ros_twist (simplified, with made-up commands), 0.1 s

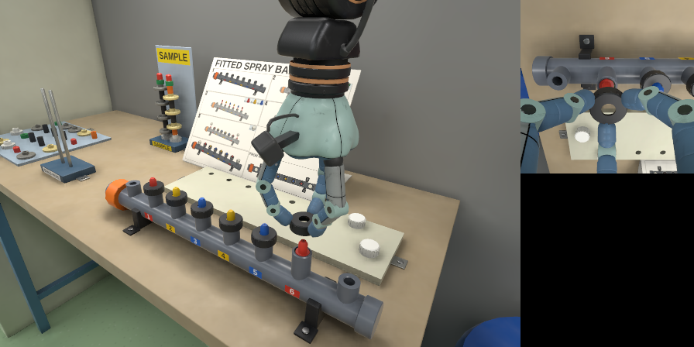R 414 -147 141, 0 1 -100, 49 87 0, 28, tips 0 -21 146, 20 12 146, -19 11 146. Base. Camera 118 -289 353, 73 52 -43, 58 -81 1

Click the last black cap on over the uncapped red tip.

twist: {linear: {x: -0.006, y: 0.000, z: -0.001}, angular: {x: -0.03, y: 0.00, z: -0.04}}
gripper: {position: 0.014}
thumb: {thumb_x: 0.000, thumb_y: 0.000, thumb_z: 0.000}
index: {index_x: 0.000, index_y: 0.000, index_z: 0.000}
middle: {middle_x: 0.000, middle_y: 0.000, middle_z: 0.000}
cmd_vel: {linear: {x: 0.000, y: 0.000}, angular: {z: 0.00}}
